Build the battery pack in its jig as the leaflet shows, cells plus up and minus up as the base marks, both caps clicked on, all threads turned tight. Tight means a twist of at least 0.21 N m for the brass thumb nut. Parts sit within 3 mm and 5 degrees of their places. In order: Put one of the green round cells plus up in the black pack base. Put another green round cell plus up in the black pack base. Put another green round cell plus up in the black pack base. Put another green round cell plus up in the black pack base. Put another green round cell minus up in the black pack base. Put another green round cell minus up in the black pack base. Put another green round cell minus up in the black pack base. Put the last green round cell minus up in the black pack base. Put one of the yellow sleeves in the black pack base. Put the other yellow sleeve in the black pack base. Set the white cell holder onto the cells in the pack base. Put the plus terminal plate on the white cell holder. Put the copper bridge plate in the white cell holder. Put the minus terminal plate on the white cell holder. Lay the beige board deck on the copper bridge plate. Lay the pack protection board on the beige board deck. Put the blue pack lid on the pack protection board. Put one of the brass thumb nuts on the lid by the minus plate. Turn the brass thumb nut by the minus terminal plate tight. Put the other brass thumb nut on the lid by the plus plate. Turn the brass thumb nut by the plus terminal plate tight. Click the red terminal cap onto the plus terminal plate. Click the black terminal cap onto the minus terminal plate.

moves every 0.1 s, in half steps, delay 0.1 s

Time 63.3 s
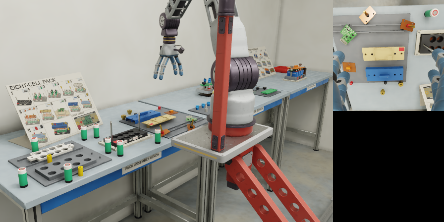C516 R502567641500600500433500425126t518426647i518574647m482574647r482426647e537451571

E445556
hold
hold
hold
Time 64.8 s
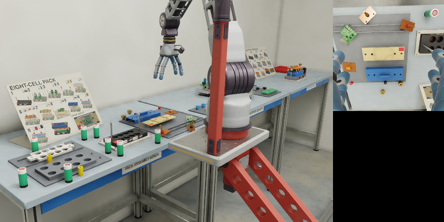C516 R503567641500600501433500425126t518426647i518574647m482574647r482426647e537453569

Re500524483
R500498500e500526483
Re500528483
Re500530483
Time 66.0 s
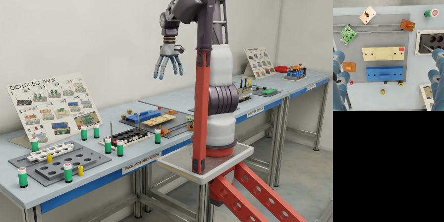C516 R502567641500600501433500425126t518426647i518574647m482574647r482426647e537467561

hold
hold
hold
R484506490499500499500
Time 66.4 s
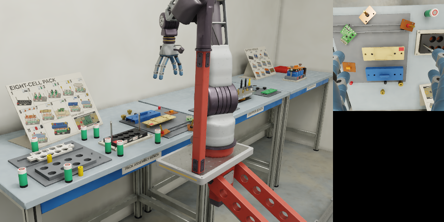C516 R502567641500600501433500425126t518426647i518574647m482574647r482426647e537468561

R468514476497500497500
R445522459494500494500
R429526449493500493500
R417532442493500490500
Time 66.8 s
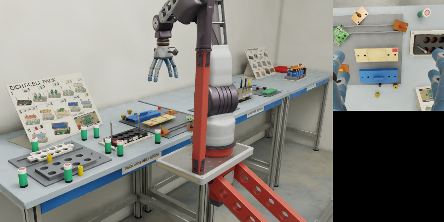C516 R494570635503600498433500425126t518426647i518574647m482574647r482426647e535468561

R412534438492500491500
R410536435492500491500
R410534435492500491500
R410534435492500491500
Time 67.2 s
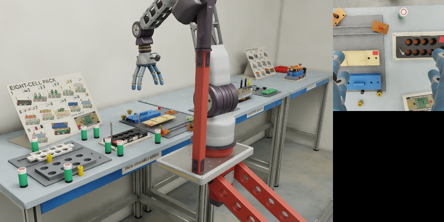C516 R476577622510599493433501425126t518426647i518574647m482574647r482426647e526470564

R411534436490500493500
R417532439490500493500
R425528448493500493500
R442522459494500494500
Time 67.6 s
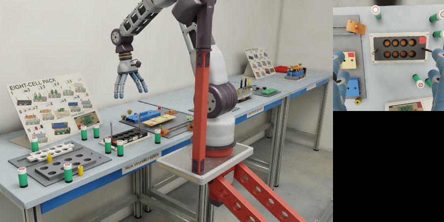C516 R458584609516598486433501425126t518426647i518574647m482574647r482426647e513474567

R462516473494500497500
R482508487
hold
R499500499
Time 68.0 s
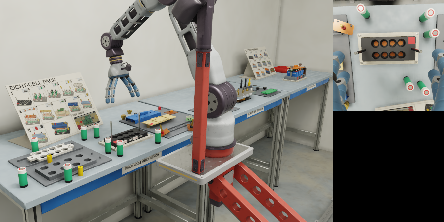C516 R451587604518597484433500425126t518426647i518574647m482574647r482426647e506477568

hold
R499498499t500502500i500499500m500499500r500501500
R494490497t500505500i500495500m500495500r500505500
R484484493501502501500t500508500i500492500m500492500r500508500
R462494484504506501500t500510500i500490500m500490500r500510500
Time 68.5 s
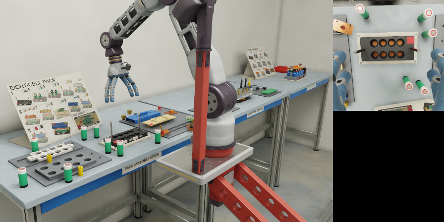C516 R450586603518597484433500425125t518430647i518570647m482570647r482430647e506477568

R439512473504510501500t500510500i500489500m500489500r500511500
R417526462507514501500t500508500i500489500m500489500r500511500
R403528456508516503500t500506500i500489500m500489500r500511500
R394530450508518506500t500505500i500489500m500489500r500511500
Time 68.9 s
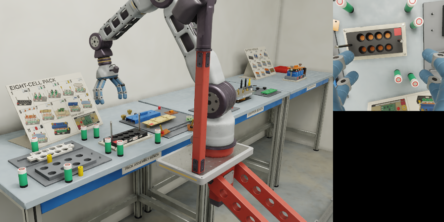C516 R436588597516598487428502431100t518441647i518557647m482557647r482443647e500479567

R394532450508518506500t500506500i500489500m500489500r500511500
R394530450508518506500t500507500i500489500m500489500r500511500
R394532453507518507500t500508500i500489500m500489500r500511500
R395530452507518507500t500508500i500489500m500489500r500511500
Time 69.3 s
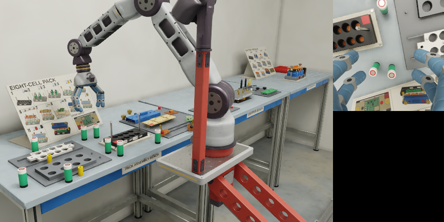C516 R414594587512599491419504441079t518449647i518544647m482544647r482456647e486487564

R394532450507518507500t500508500i500488500m500488500r500512500
R394532450507518507500t500509500i500488500m500488500r500512500
R394532453507518507500t500508500i500489500m500489500r500511500
R394530453507518507500t500509500i500495500m500495500r500505500
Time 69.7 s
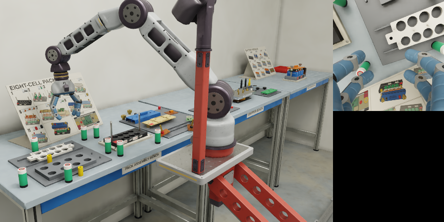C516 R391601578507600495412503452056t518459647i518531647m482531647r482469647e472497560

R395530452506518508500t500510500i500496500m500496500r500504500
R401530455506518508500t500511500
R411528459504516507500t500504499i500492498m500492498r500508498
R436530470504510504500t500511497i500481494m500481494r500519494
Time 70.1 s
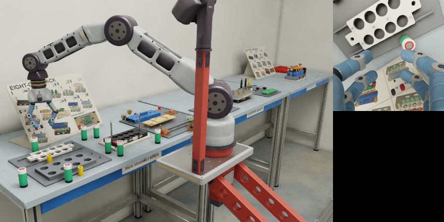C516 R370607568502600499407501464039t518471647i518526647m482526647r482474647e459512555

R463528483503506503500t500503500i500500499m500500499r500500499
R484518493i500505501m500505501r500495501
hold
R500500500
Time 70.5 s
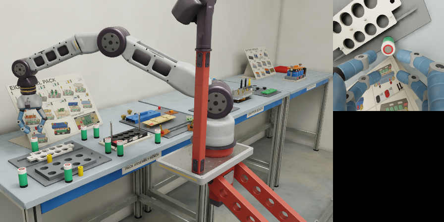C516 R363611565501600500405501468030t518475647i518522646m482522646r482478646e452522553

hold
hold
hold
R501518501
R503536503500500503500
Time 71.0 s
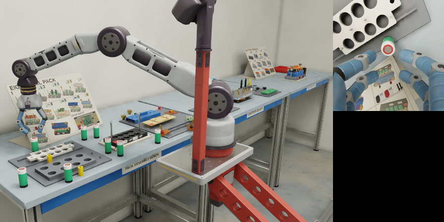C516 R363612565500600500405500468033t518475647i518524646m482524646r482476646e452522553

R501542504
R501532501t500502499i500499500m500499500r500501500
R500520500t500506499i500496500m500496500r500504500
R500508500t500509500i500492500m500492500r500508500
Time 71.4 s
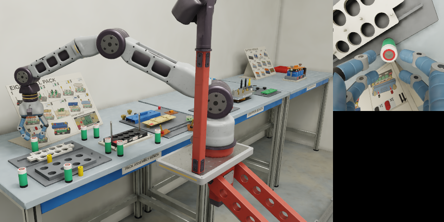C516 R363619566499600500405499468032t518476646i518524646m482524646r482476646e451524553

R500502500t500511500i500490500m500490500r500510500
R500504500t500502499i500496499m500496499r500504499
Rt500511495i500481492m500484493r500516493
Rt500521488i500467482m500472484r500528484
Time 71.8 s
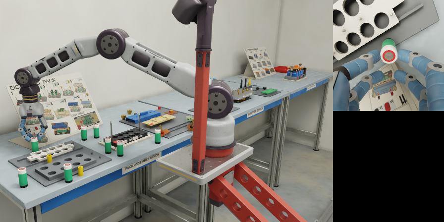C516 R363620566499600500405499468022t518482647i518520647m482516646r482484646e451524553

Rt500527486i500462478m500468480r500532480
Ri500463479m500477486r500522486
R500496500t500527486i500461478m500476486r500524486
R501480501
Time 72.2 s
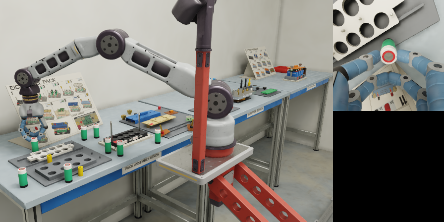C516 R363620566499600500405499468019t518483645i518518645m482505640r482495640e451524553

R507464504
R528460514500496500500
R552468524500490500500
R579480537499484499500
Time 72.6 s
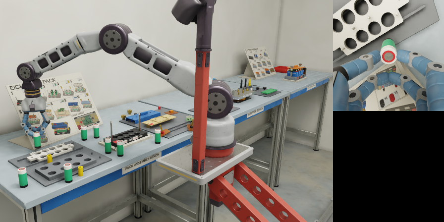C516 R367614567499600500406499466019t518483645i518518645m482505641r482495641e454519554

R597490547499480499500
R607496551500478500500
R610494551500478500500
R609496550499478499500
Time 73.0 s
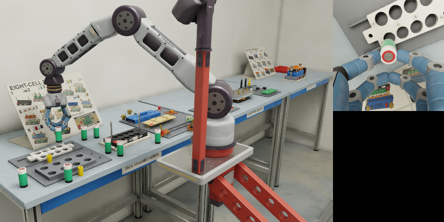C516 R387612577499600500412499453019t518483645i518518645m482505641r482495641e466504558

R609496550500478497500
R609496550501478499500
R607494551500478500500
R607494551499480499500
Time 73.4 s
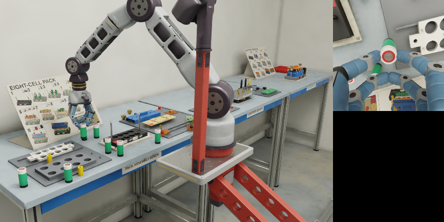C516 R410611587499600500420499440019t518483645i518518645m482505641r482495641e479491562

R606496550500480497500
R599496545501480499500
R586498541500482500500
R559506528499488499500
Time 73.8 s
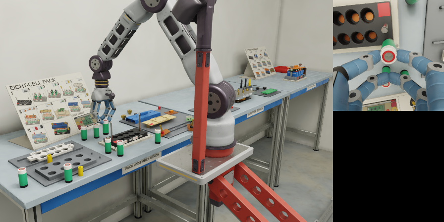C516 R431611597499600500430499429019t518483645i518518645m482505641r482495641e492483566

R535516516500494497500
R514514506
hold
hold
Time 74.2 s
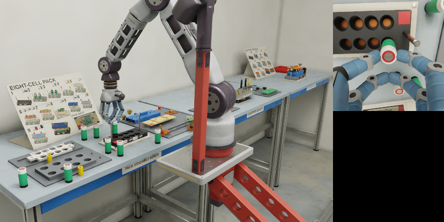C516 R438613600499600499433499426019t518483645i518518645m482505641r482495641e495482568

hold
R500502500
R499506501
R500510503
R500512503
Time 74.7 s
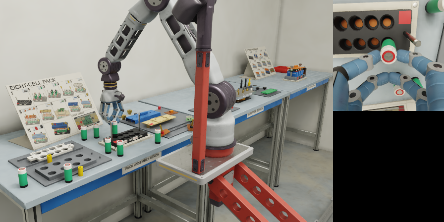C516 R438614600500600500433499426019t518483645i518518645m482505641r482495641e495482568

R501512501503500500500
R500512500
R500510500
R500512500
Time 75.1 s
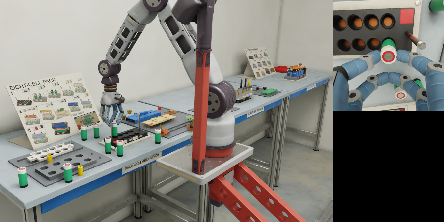C516 R438616600500600501433500426019t518483645i518518645m482505641r482495641e493483569

R500510500
R500512500
R500512500
R500512500
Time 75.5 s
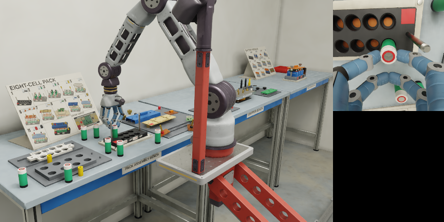C516 R438619600500600501433500426019t518483645i518518645m482505641r482495641e492484570

R500510500
R500510500
R500508500
hold
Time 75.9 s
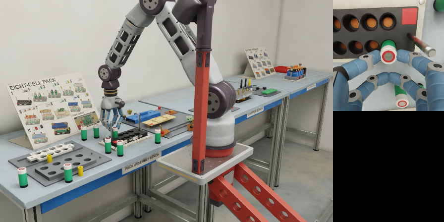C516 R438621600500600501433500426019t518483645i518518645m482505641r482495641e491486571

hold
R500504500t500520491i500471487m500483490r500517490
Rt500506498i500491498m500495498r500505498
Rt500499500i500500501m500500501r500500501
R500502500i500501500m500501500r500499500
hold
Rt500499500i500500499m500500499r500500499
Rt500498500i500501500m500501500r500499500
Rt500498500i500502500
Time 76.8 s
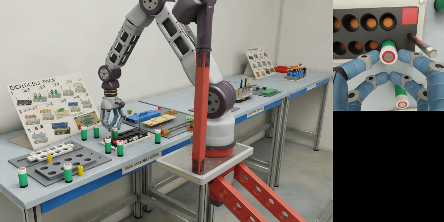C516 R438621600500600501433500426024t518480646i518521646m482507642r482493642e490486571

R500496500m500501500r500499500
R500480500i500501500m500502500r500498500
R499456501m500509502r500491502
R499426501t500499501m500511504r500489504
R500408497m500511504r500489504
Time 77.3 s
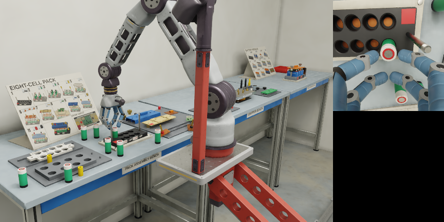C516 R438617600500600501433500426027t518479646i518522646m482510642r482490642e493484569

R500414486500502500500i500500501m500507503r500493503
R499434467499504499500m500504501r500496501
R496466439499510499500
R496492414499514499500t500498500i500501500m500503500r500497500
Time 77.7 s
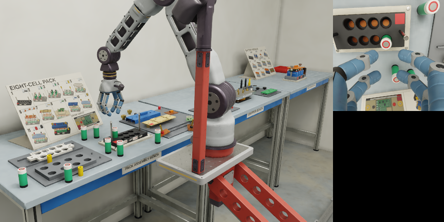C516 R438600597500600501432500427029t518478647i518522647m482521646r482479646e502477563

R495514401500516500500t500497500i500503500m500504500r500496500
R495528401499516501500
R496546419497512500500i500502500
R497558446497508500500
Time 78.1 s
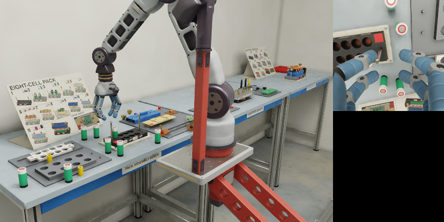C516 R437602578500600501425500434033t518475647i518524647m482524646r482476646e503475555

R497556472500506500500
R499544487
R500526497
hold
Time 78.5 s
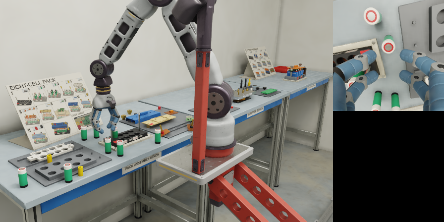C516 R436613570500600500422500438034t518475647i518525647m482525646r482475646e496479554

hold
hold
R500518500
R501536501
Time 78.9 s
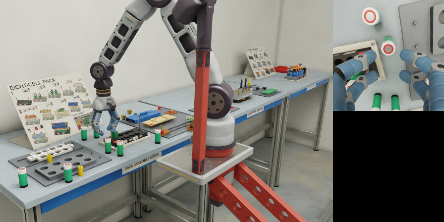C516 R436614570500600500422500438034t518475647i518525647m482525646r482475646e495479554

R501542501
R501532501t500502500i500498500m500499500r500501500
R500520500t500505500i500494500m500495500r500505500
R500508500t500509500i500491500m500492500r500508500
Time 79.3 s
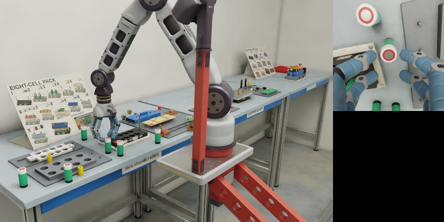C516 R436622571500600500422500438032t518476647i518524647m482525646r482475646e490482556

R500504500t500510500i500489500m500489500r500511500
Rt500505500i500494500m500494500r500506500
R500502500t500499499i500499499m500495500r500505500
Rt500507497i500489496m500494498r500506498
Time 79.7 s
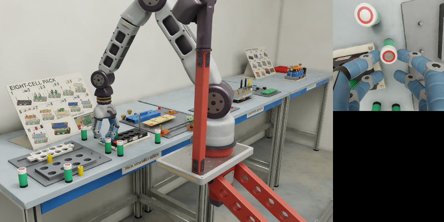C516 R436622571500600500422500438022t518482647i518520648m482515646r482485646e489483556

Rt500518493i500474489m500480491r500520491
Rt500528487i500462480m500468481r500532481
Rt500531484i500457474m500468479r500531479
Ri500458475m500473482r500527482
